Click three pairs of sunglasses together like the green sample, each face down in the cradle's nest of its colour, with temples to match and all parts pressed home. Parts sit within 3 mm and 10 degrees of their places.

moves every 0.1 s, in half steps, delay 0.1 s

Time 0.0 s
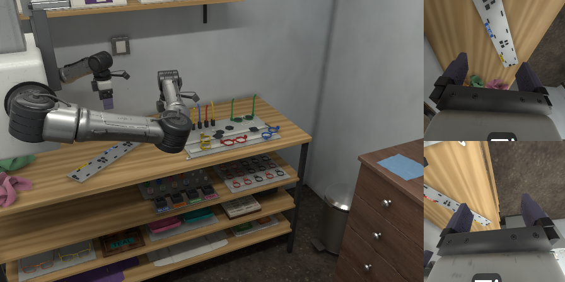C531 R459682582500600500539500408094e469644501 L387680625500600500540500408094e317665652

hold
B500500499
B501500495
B502500490
B503500485
B503500480
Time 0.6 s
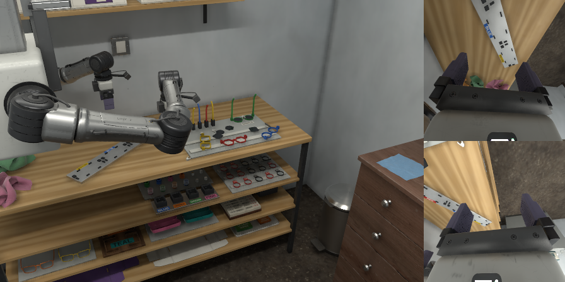C531 R460682581500600500538500408094e469644500 L389680624500600500538500408094e319665653

B504500475
B505500471
B507501466
B508501461
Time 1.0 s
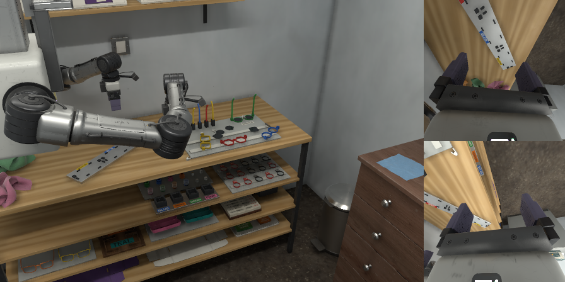C531 R465682574500600500532500405094e469644492 L397680622500600500532500405094e330665655

B510501456
B511501452
B512502448
B514503445
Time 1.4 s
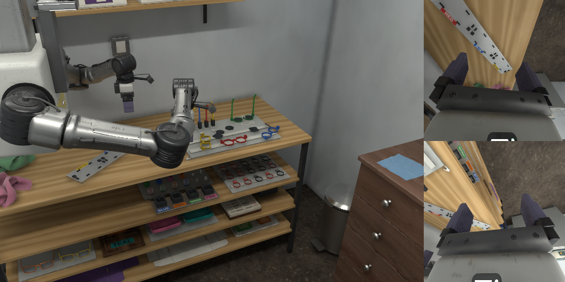C531 R475682561500600500520500402094e469644480 L414680618500600500520500402094e351665659

B516504441
B517506437
B519507433
B521508429
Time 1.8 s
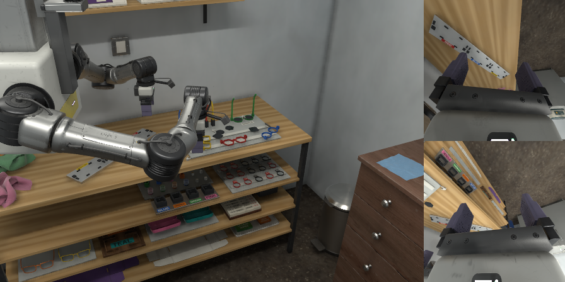C531 R487682543500600500502500400094e466644465 L436680610500600500503500400094e381665661

B522510426
B522512424
B523514422
B525517420
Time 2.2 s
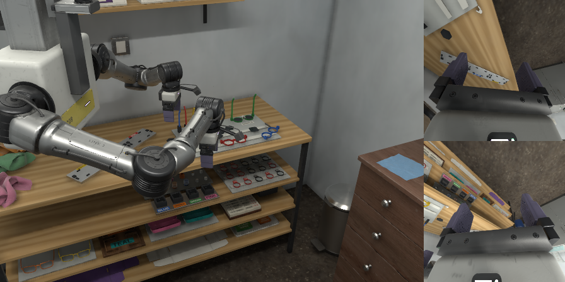C531 R497682521500600500481500402094e461644448 L462680596500600500481500402094e419665659

B525520417
B525522416
B525524414
B524527412
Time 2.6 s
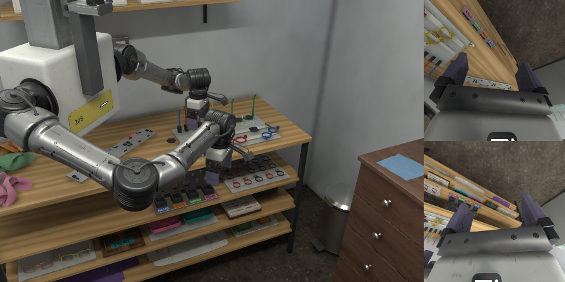C531 R505682497500600500458500409094e451644435 L488680579500600500458500409094e462665649

B522529412
B521530411
B519532411
B517534410
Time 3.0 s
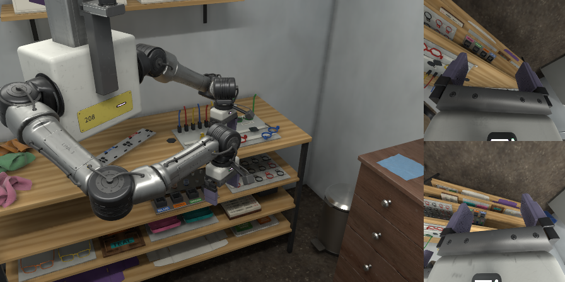C531 R506682474500600500436500423094e438644428 L511680557500600500436500423094e503665632

B515535411
B512535411
B509535411
B507534413
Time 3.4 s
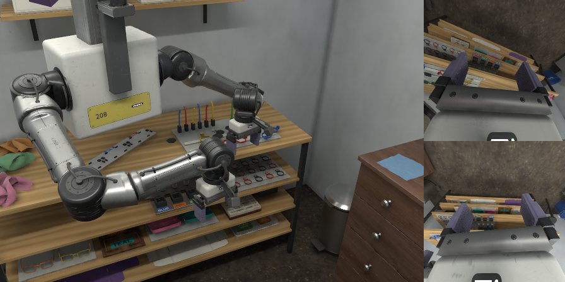C531 R500682455500600500418500442094e423644428 L527680534500600500418500442094e539665608

B505534414
B503533415
B500531418
B498529420
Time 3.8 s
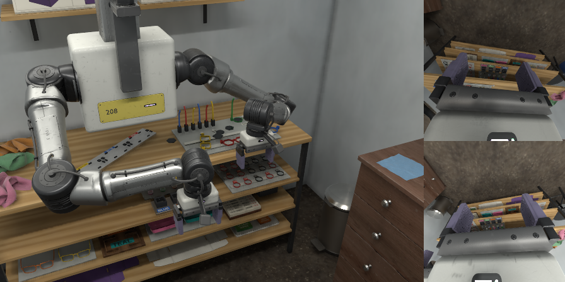C531 R488682442500600500406500465094e406644436 L534680512500600500406500465094e564665581

B497528422
B496526424
B495523427
B494521431
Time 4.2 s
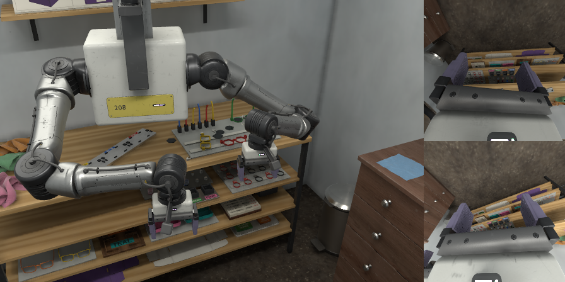C531 R472682436500600500401500487094e392644449 L533680493500600500401500487094e579665553

B493519433
B493516437
B493514440
B494512445
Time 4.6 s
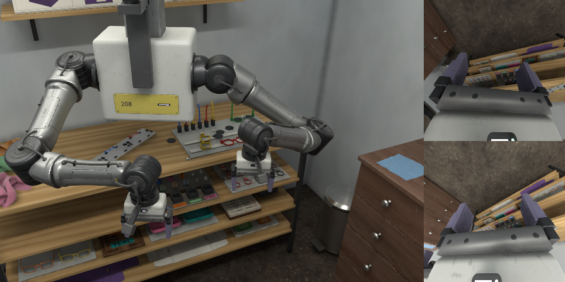C531 R456682436500600500400500507094e379644464 L527680480500600500400500507094e583665529

B494511449
B494509453
B494508457
B495507462
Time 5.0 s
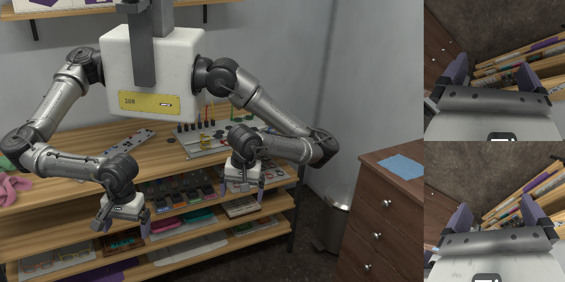C531 R442682438500600500403500522094e371644477 L519680470500600500403500522094e582665511

B496505466
B497504471
B498503476
B498502481
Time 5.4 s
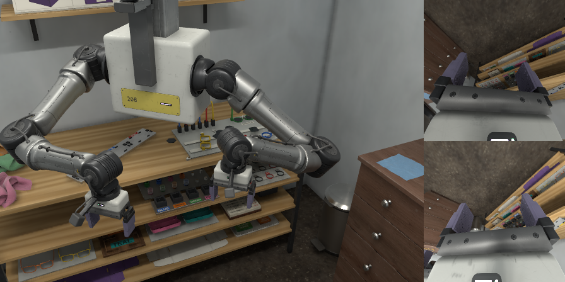C531 R432682441500600500405500532094e365644487 L512680465500600500405500532094e579665499

B498502486
B499502491
B499501495
B499500497
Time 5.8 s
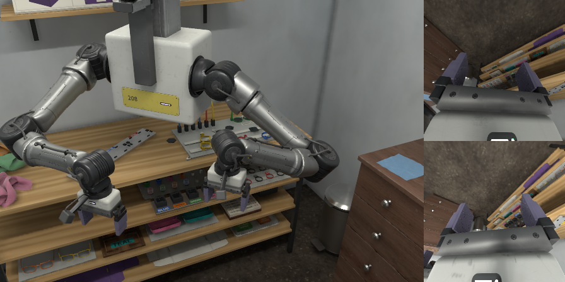C531 R428682442500600500407500536094e363644491 L508680463500600500407500536094e577665494

B499500494
B499501490
B499502484
B498503479
